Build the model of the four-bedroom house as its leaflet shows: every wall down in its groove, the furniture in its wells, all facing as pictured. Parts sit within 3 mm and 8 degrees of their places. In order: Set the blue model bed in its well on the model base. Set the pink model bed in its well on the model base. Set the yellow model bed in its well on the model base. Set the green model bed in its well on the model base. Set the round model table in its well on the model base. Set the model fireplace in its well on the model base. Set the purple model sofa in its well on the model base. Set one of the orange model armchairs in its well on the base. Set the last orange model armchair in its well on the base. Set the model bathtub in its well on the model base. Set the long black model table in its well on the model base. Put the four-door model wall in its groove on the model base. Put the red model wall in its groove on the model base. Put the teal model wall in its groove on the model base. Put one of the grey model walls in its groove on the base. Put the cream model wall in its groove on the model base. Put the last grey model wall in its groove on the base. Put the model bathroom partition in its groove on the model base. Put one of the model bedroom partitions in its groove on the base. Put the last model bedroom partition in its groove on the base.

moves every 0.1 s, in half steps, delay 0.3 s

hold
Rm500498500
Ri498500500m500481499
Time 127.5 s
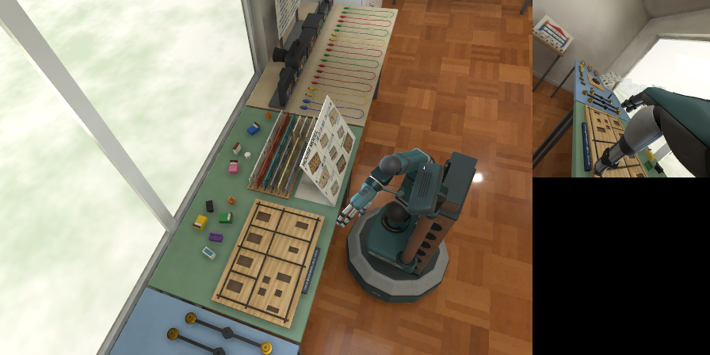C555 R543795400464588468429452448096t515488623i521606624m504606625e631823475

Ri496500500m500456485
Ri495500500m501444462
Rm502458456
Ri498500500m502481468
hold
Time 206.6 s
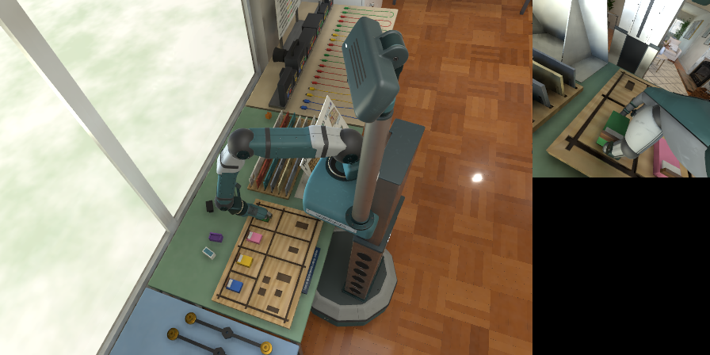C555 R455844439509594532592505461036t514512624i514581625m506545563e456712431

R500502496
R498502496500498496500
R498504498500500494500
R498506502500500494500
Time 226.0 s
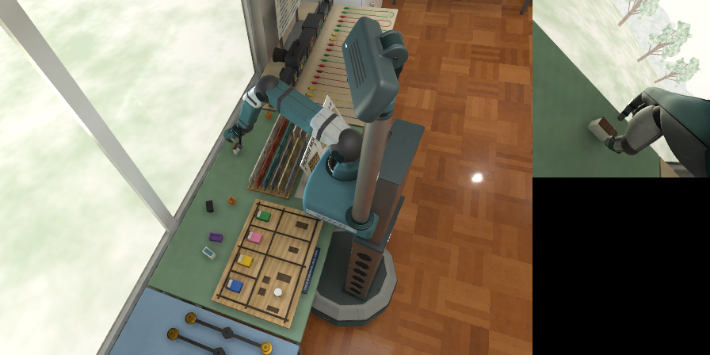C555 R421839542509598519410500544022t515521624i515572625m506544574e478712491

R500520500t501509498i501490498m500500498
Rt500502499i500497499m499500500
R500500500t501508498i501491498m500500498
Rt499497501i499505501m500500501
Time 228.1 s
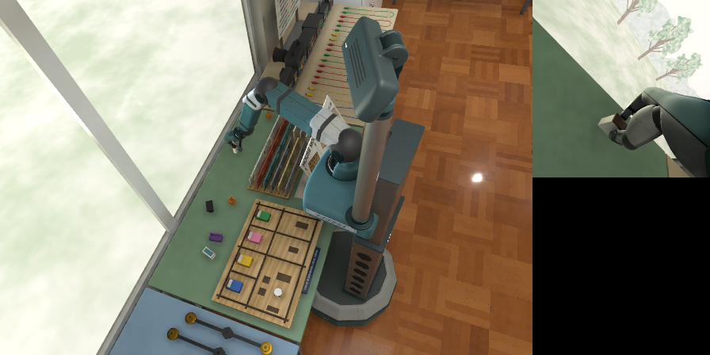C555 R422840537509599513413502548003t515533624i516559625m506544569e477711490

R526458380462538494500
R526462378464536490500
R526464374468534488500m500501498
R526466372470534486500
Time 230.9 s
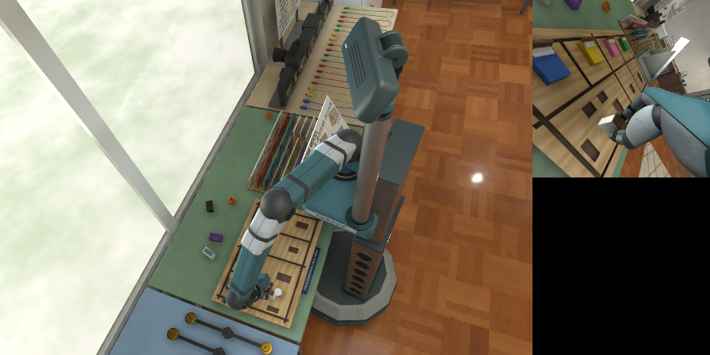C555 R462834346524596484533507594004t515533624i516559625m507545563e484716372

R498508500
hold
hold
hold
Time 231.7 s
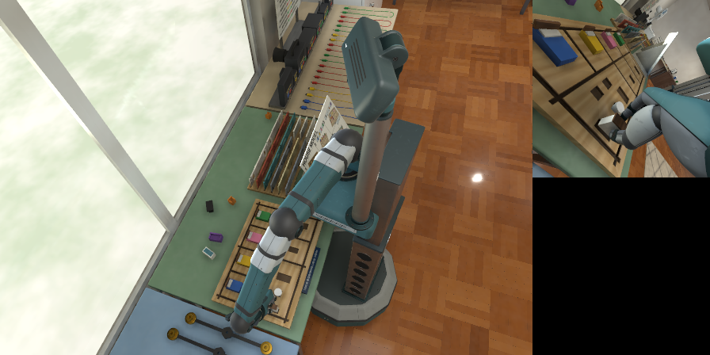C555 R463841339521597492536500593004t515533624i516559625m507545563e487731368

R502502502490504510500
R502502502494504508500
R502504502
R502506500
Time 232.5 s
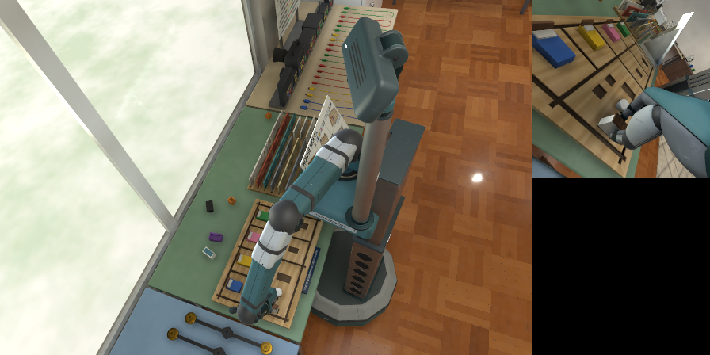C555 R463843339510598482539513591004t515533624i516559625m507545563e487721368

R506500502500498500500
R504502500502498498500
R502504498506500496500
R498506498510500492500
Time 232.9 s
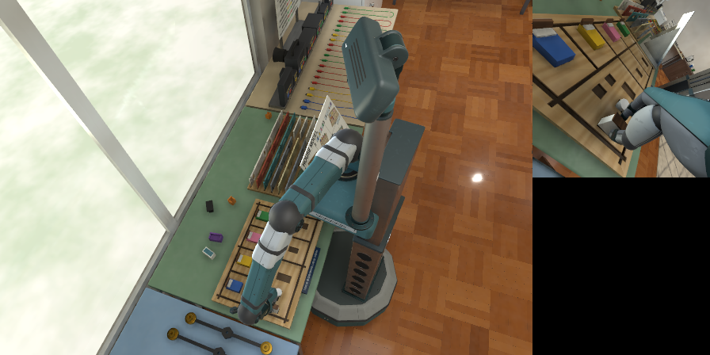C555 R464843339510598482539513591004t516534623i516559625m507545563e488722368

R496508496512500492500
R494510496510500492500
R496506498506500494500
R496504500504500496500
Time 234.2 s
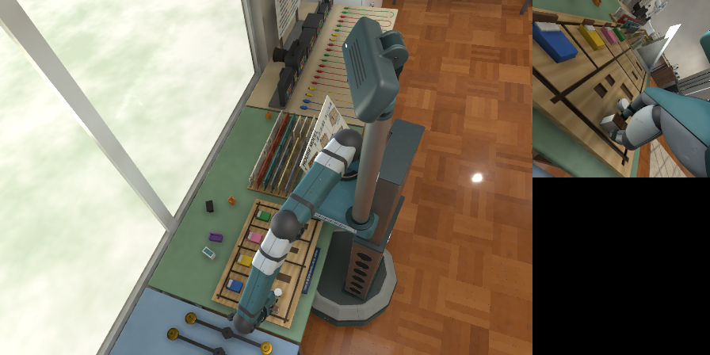C555 R463845339518598492539501592004t515533623i516560625m507545563e487734368

hold
R498474502498500500500t500495500i500506500m500500502
R490448508494498500500t500483501i500518500m500499507
R466444526478490498500t500475501i500525500m500499505
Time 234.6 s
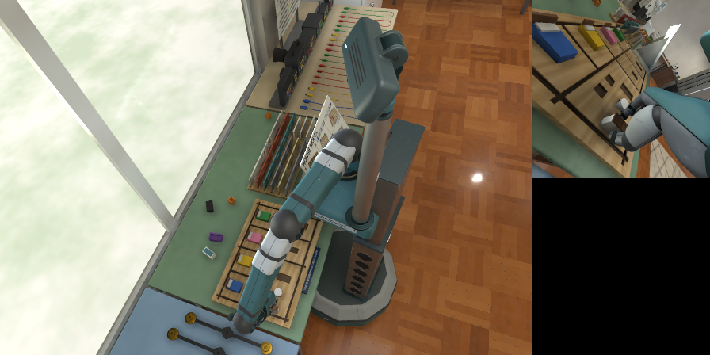C555 R463845338518598492539501592009t515530624i516563625m507545563e487734368

R442458550464480496500t500479501m500500506
R422468564454472500500t500487500i500511500m500500506
R412474572448464506500
R412478574450460512500
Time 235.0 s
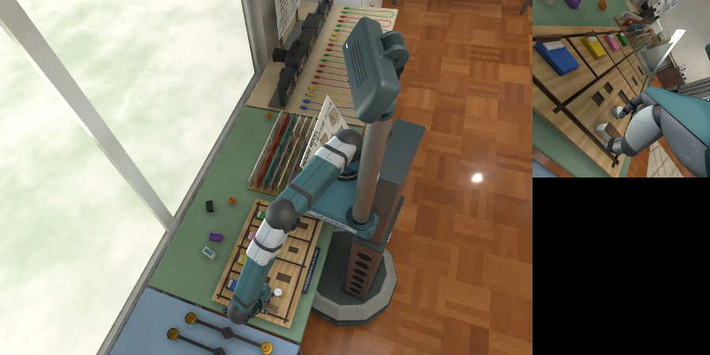C555 R459836342519596482535511593036t515512625i515583626m507544568e485722370

R414482576456456520500
R420492578462454526500
R424498584468452530500
R428502588476452536500
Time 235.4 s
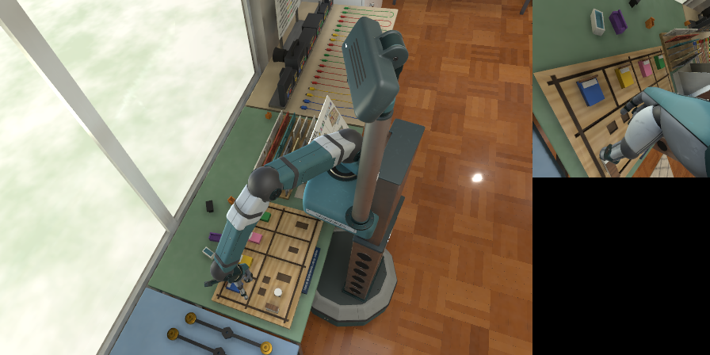C555 R440830357523586454508546589048t515504625i515590626m507544574e475704386

R430504590482450540500
R434508590490450542500
R438512590498452542500
R446518594504452544500
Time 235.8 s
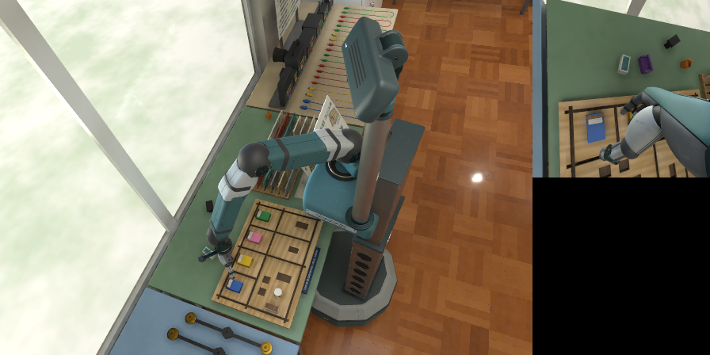C555 R423830375523580444466560572049t515503625i515590626m507544574e469696402

R456524594512452546500
R462526592518454544500
R464526588522458542500
R468524578524464538500
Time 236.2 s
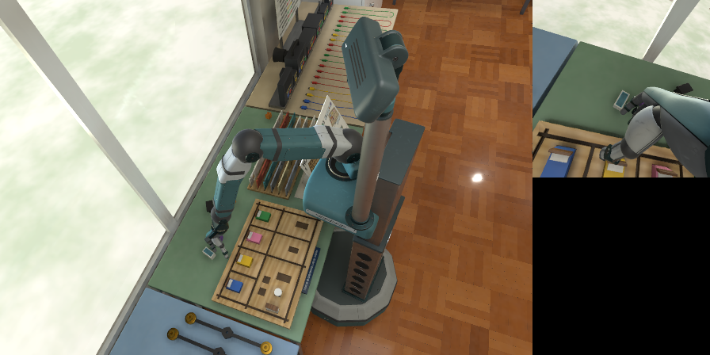C555 R411833395516586452426543552049t515503625i515590626m507544574e464696415

R476522564522472532500
R482516548518480524500
R488510532514486516500
R494506518
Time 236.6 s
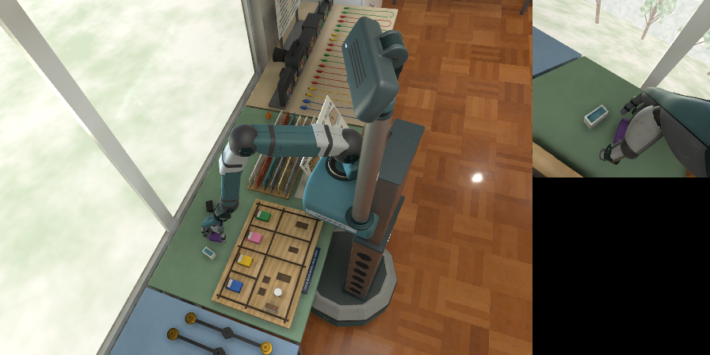C555 R403838413502595469405511531048t515503625i515590626m507544574e460702425

hold
hold
hold
hold
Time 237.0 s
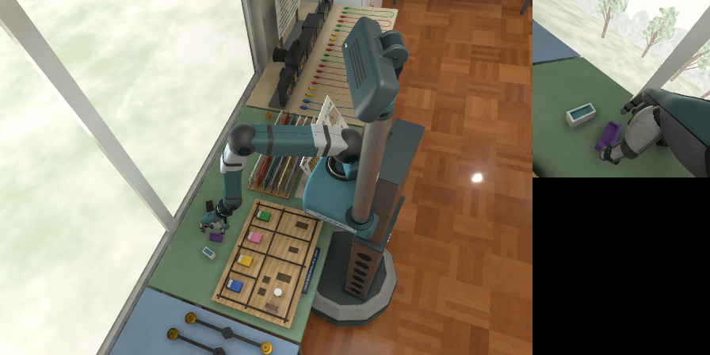C555 R401840419495597477403500523048t515503625i515590626m507544574e458705429

R502520500t500504500i500496500
R502538500
R502542500t500499500i500501500
R500534500t500507500i500493500m500500499
R500520500t500501500i500499500m500500501
Rt500507500i500492500m500500499
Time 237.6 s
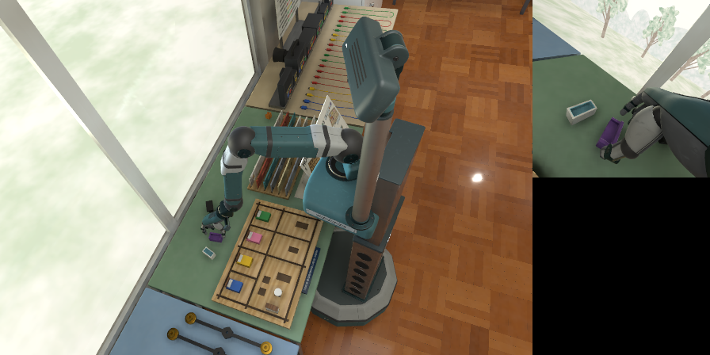C555 R401844419495597477403500523045t515506625i515587626m507544574e457709429

Rt500499500i500503500m500500501
hold
hold
Rt500503500i500497500
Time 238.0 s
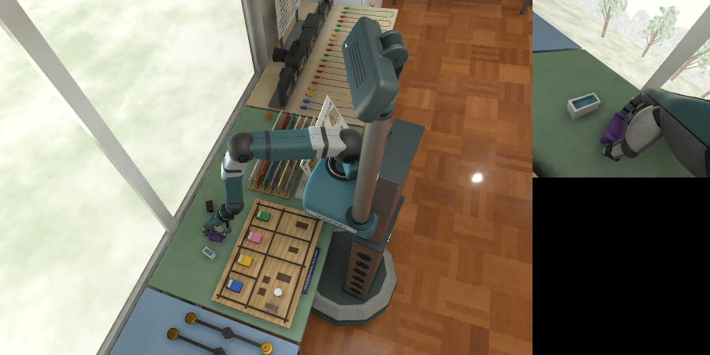C555 R401849419495597477403500523040t515509625i515583626m507544574e456714429

Ri500497500
hold
Rt500503500i500497500
Rt500503500i500497500
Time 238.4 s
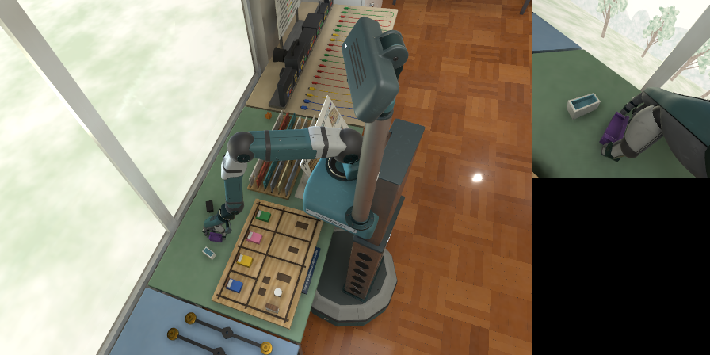C555 R401849419495597477403500523041t515509625i515585626m507544574e456714429

Ri500496500
Rt500499500i500499500
Rt500502499i500497499m500500498
Rm500500497
Rt500505500i500497500m500500497
Rt500505500i500496500m500500497
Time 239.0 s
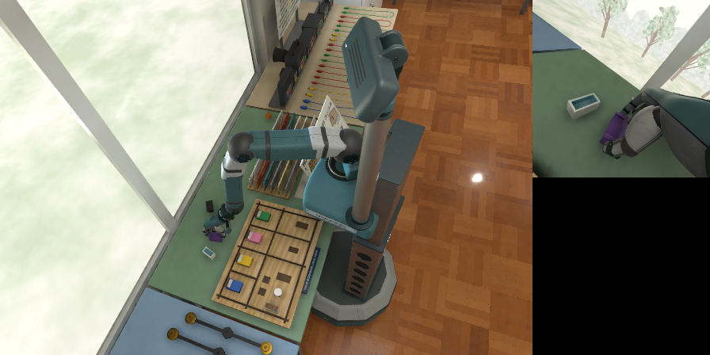C555 R401849419495597477403500523036t515512625i515581626m507544574e456713429

Rm500500497
hold
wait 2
R500500500498502502500
R502502502492510504500
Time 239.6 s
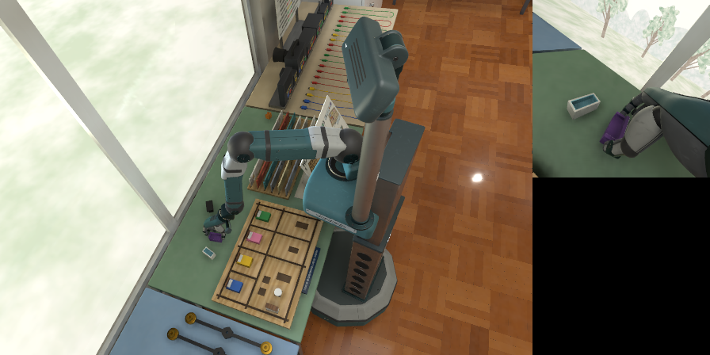C555 R401849419495597477403500523034t515513624i515581625m507544569e456714429

R502502504484520504500
R504502504480524506500
R504502502482522506500
R502502502488512504500
R500500502496504502500
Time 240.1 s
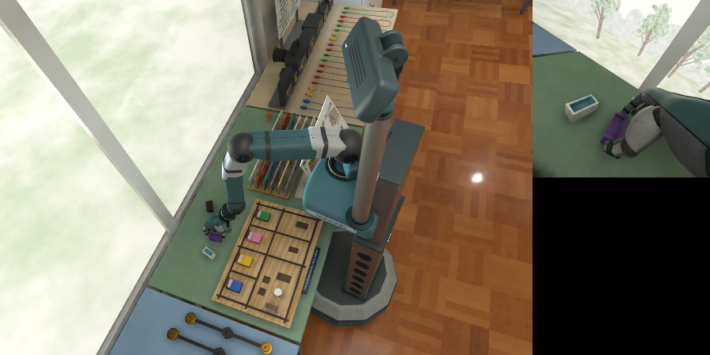C555 R401849419491596472405500530034t515513624i515581625m507544569e456714430

hold
hold
R500500500t500506500i501494500
R500496498t500512499i501488499m500500499
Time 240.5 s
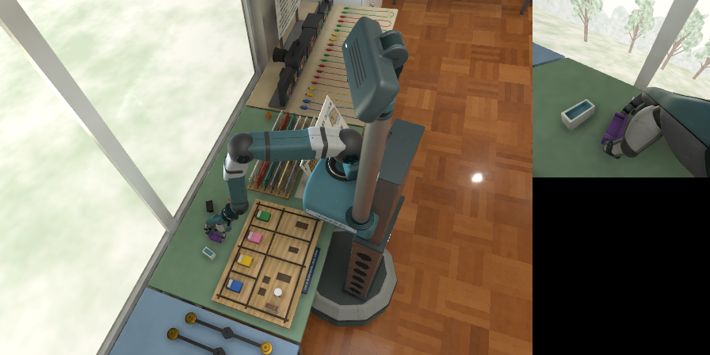C555 R401849419485592465408500540034t515513624i515581625m507544569e456716430

R504476494t501518497i502482497m500500497
R510452486500496500500t501519497i501481497
R526440458500490500500t501520497i501480497m500500497
R542436428500484500500m500500497
R552438406500478500500i502481497
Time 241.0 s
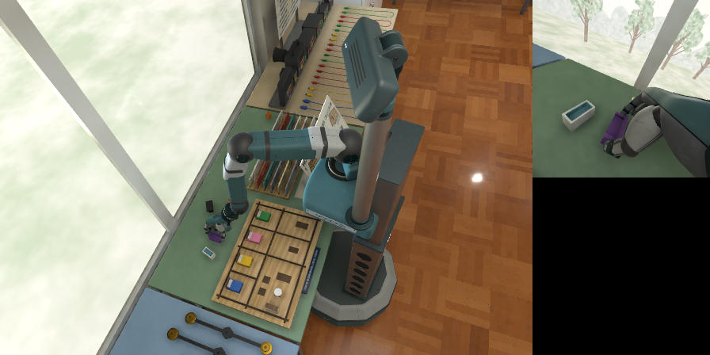C555 R402847418485592465408500540033t515514625i515580625m507544568e456714430

R558446394500474500500m500501498
R564466384500472498500
R566486382500472498500
R560504392500474498500
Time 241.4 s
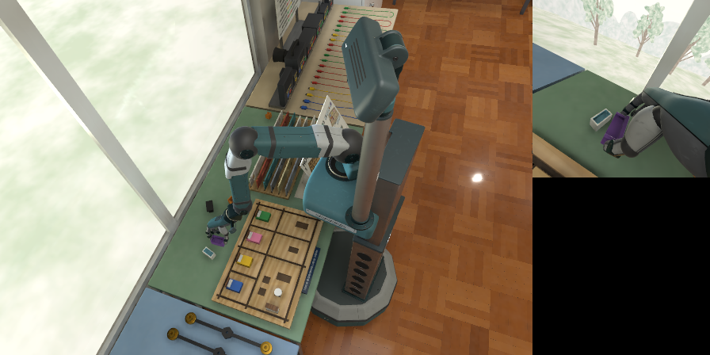C555 R409834405488592464405499530033t515514624i514579625m507544564e461700422

R550512408500476500500
R540512430500482500500
R528508452498488500500
R516504474
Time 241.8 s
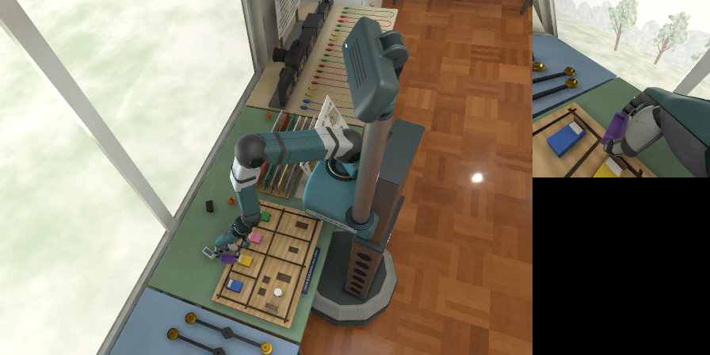C555 R422830383496593463401500510033t515514624i515579625m507545563e467695408

hold
hold
R500500498
hold
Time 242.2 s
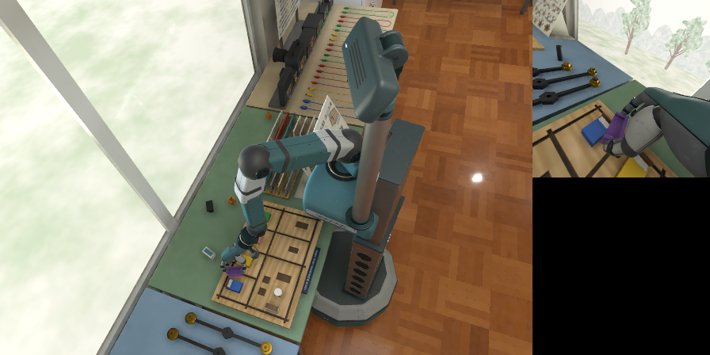C555 R428832372499593462400500501033t515514624i515579625m507545563e469697401

B496500494
B489500483
B482500471
R502498502 B475501460
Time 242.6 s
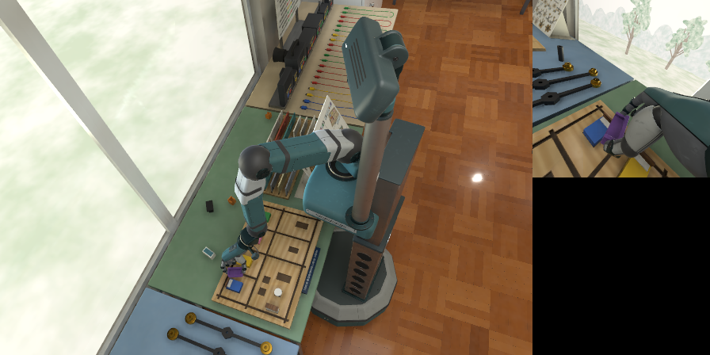C555 R429832372499593462400500501033t515514624i515579625m507545563e469697400

B468501449
B462502441
B457503433
R500498502 B453503428
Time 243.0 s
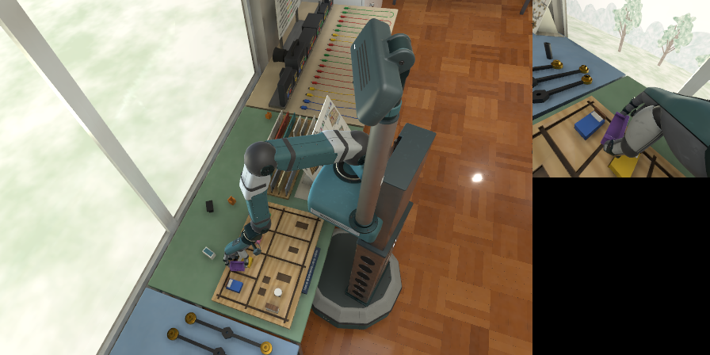C555 R431832379496593462401500511033t515514624i515579625m507545563e473697403

B451503425
B449504422
R500500500500500500500 B449504421
B450504424
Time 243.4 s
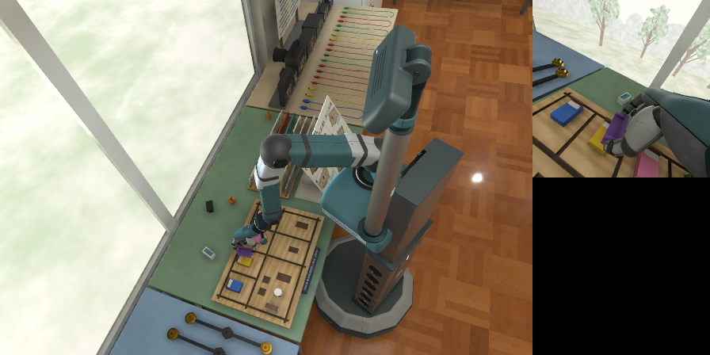C555 R439832394488593464405500530033t515514624i515579625m507545563e485697409

B453503427
B456503433
B460503439
B466502447
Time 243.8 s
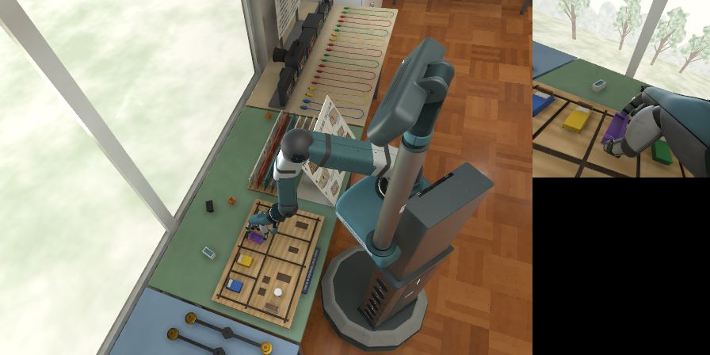C555 R452832408480593468415500552033t515514624i515579625m507545563e500697412

R500500500 B473502458
B479501468
R500500500 B486501480
B494501491
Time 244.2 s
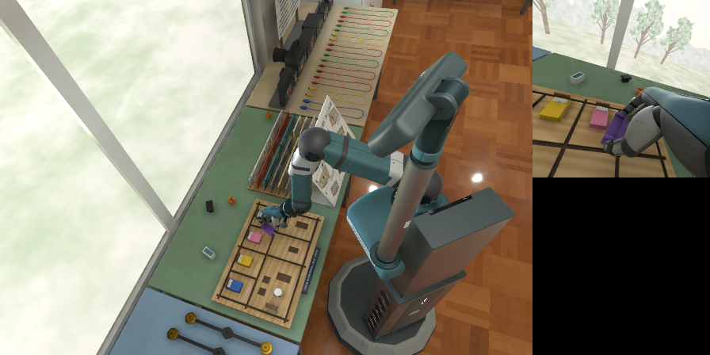C555 R463831417475593472425500566033t515514624i515579625m507545563e512697412

R499500499
hold
hold
hold
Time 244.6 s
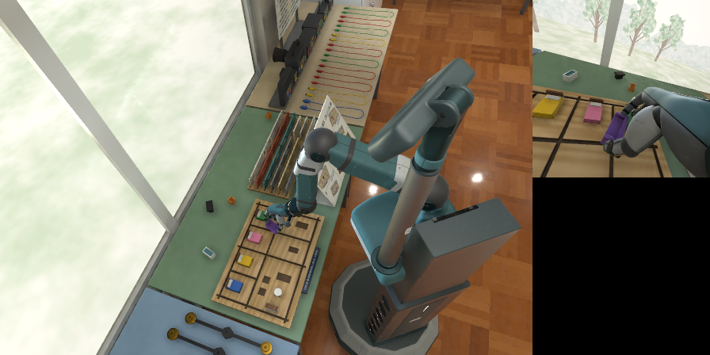C555 R467831418473593473428500570033t515514624i515579625m507545563e516697411

R505502479500496500500 B500500500
R508506454500490500500
R513510424500484500500
R516514404500478500500
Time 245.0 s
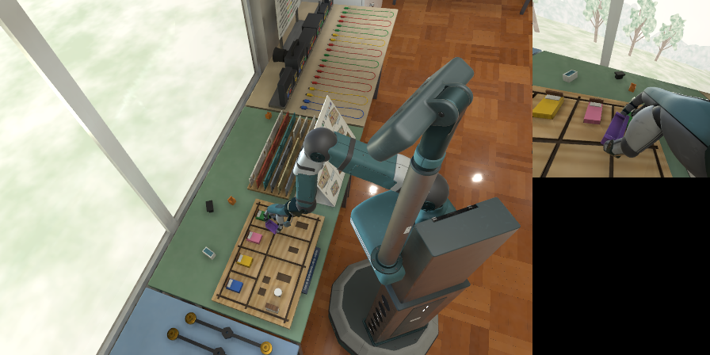C555 R467832418473592473428500569033t515514624i515579625m507545563e516697411

R518516392500476500500
R518516386500474500500
R520516384500472500500
R520514390500474500500
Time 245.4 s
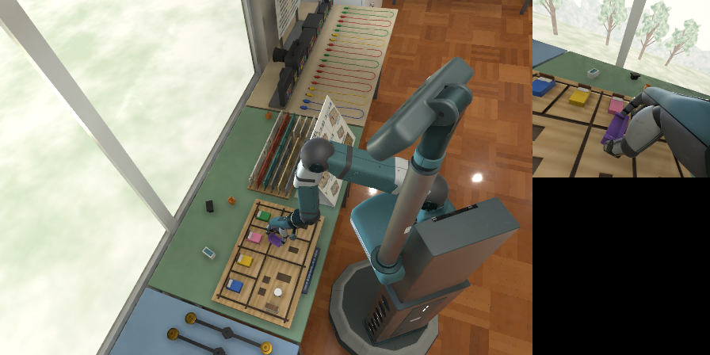C555 R470834401478593470420500559033t515514624i515579625m507545563e513698403

R515512403499478499500
R512514422499482499500
R508518451500488500500
R505522473
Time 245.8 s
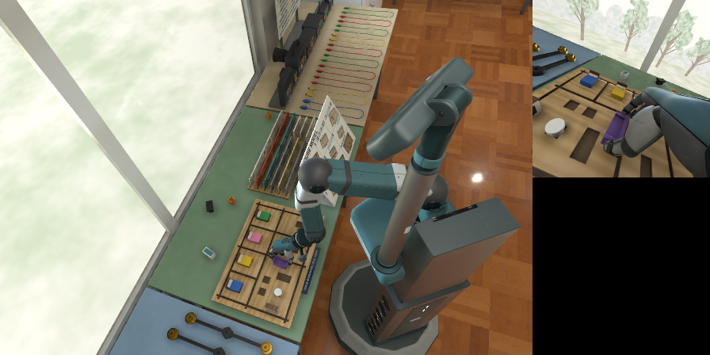C555 R474837378484593467410500543033t515514624i515579625m507545563e510702388

R503514489499498501500
hold
hold
R500500500
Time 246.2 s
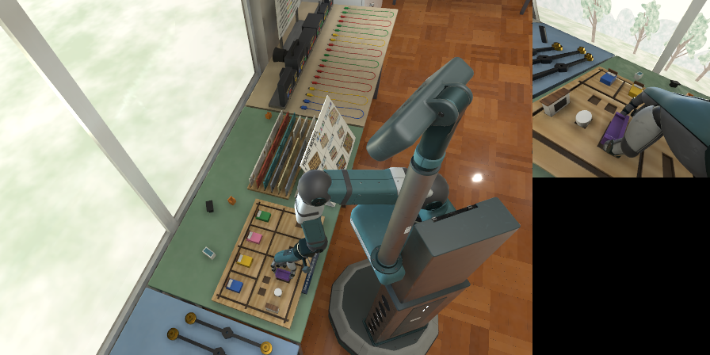C555 R475842370487593465407500536033t515514624i515579625m507545563e510705381

hold
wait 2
R499502499500500494500
R497506500500500492500
R497506500500500492500
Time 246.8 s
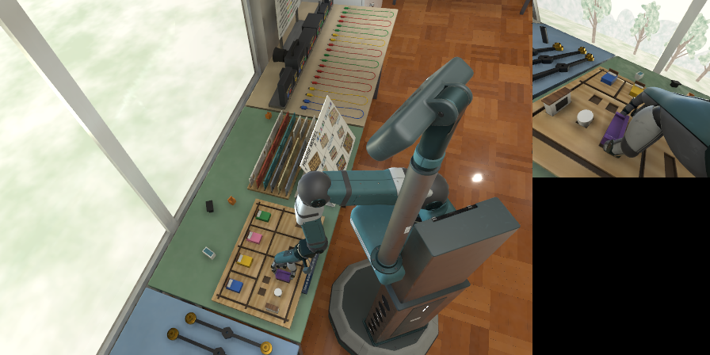C555 R475842369486593465407500536033t515514624i515579625m507545563e509706380

R499504499500500494500
R499504499500500497500
R500504500
R501504501
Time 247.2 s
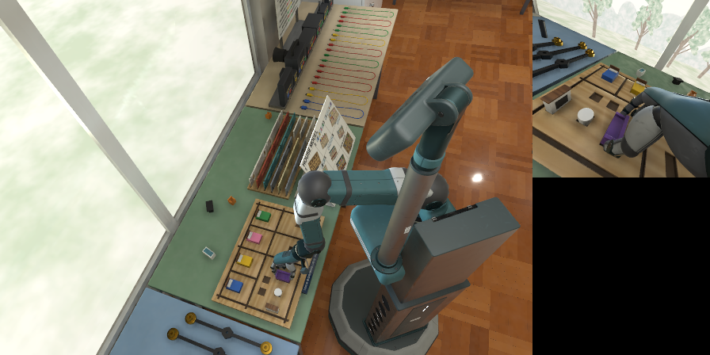C555 R475843369491593465407505536033t515514624i515579625m507545563e509706380

R500504503
hold
R500500503
R498500504500502500500
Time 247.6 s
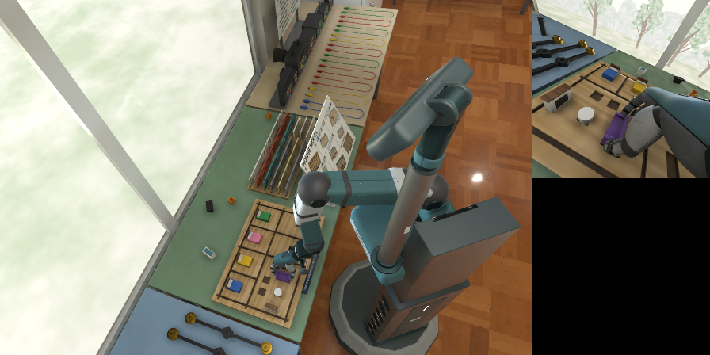C555 R475844369492593465407505536033t515514624i515579625m507545563e509706380

R498502504
R500506503498500504500
R500508503498500507500
R500508500498500507500
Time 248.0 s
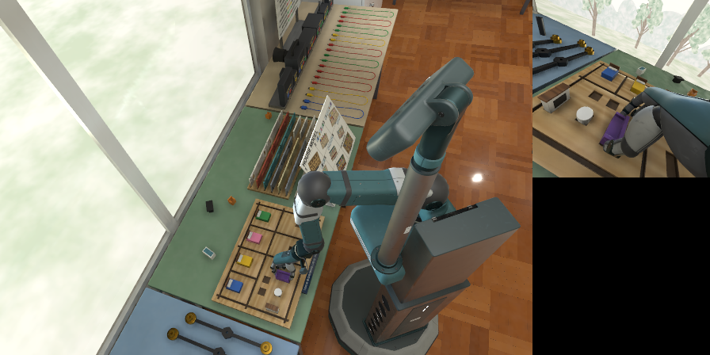C555 R475844370492593465407505537033t515514625i515579625m507545563e509706381

R499508499498500507500
R500510497500500506500
R499510496
Rt503520496
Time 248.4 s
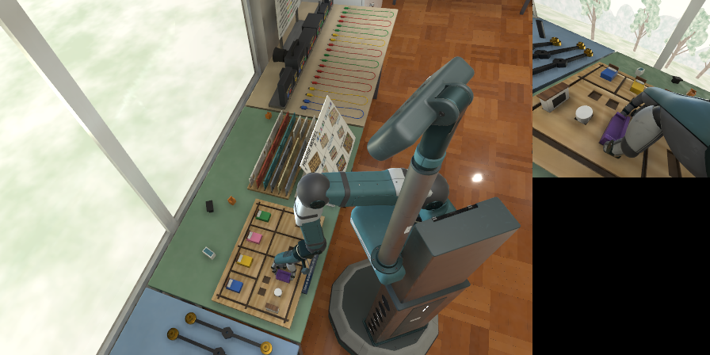C555 R475845370488593465407502537034t514513625i515578625m507545563e509709381

hold
hold
R499496499
R500486497
R500480497
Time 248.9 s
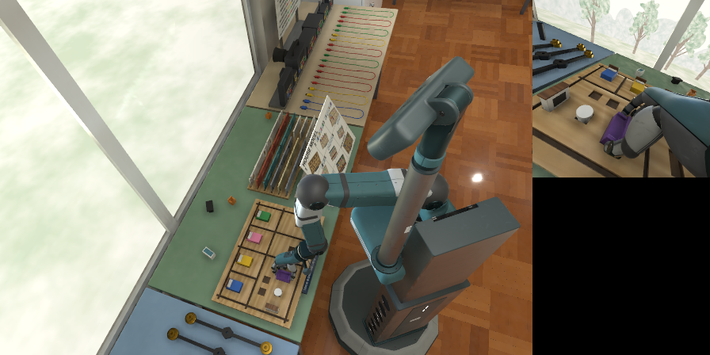C555 R475846370486592465407500537033t514513624i515579625m507545563e508710380

R500480500
R500488500
hold
hold
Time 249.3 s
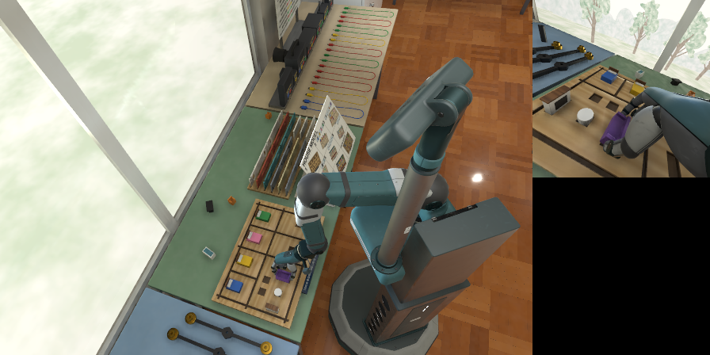C555 R475843369486592465407500537033t515514624i515579625m507545563e509708380

hold
hold
R505502511501502501500
R509504521501504501500
R509506521501504501500
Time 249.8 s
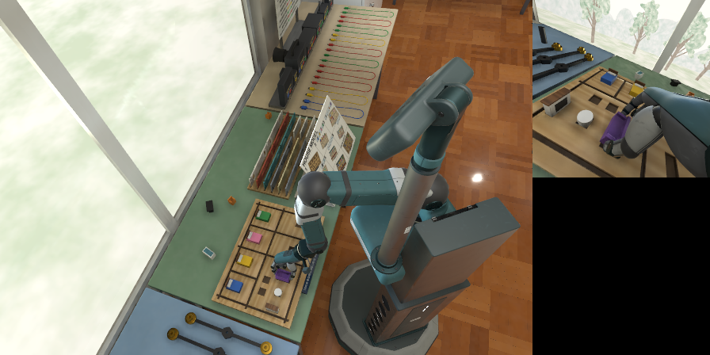C555 R475842369486592465407500537033t515514624i515579625m507545563e509707380

R507508516
R504506510
hold
hold
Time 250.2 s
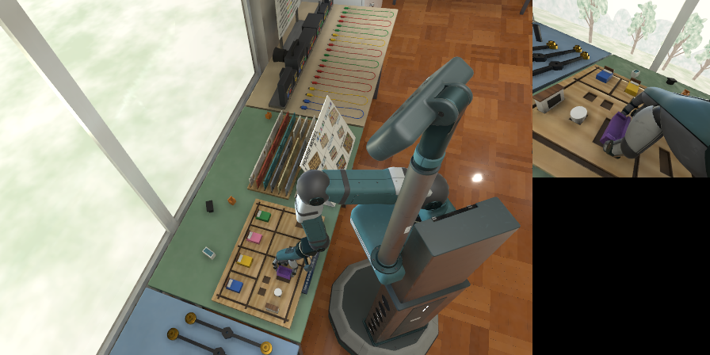C555 R477843373485593466408499539033t515514624i515579625m507545563e509708382

hold
Rt501516498i501486498
Rt501513499i501489499
Rt501511499i501491499
Rt501509500i501493500
Rt501508500i501493500
Rt500507500i500494500m500500501
Ri500494499
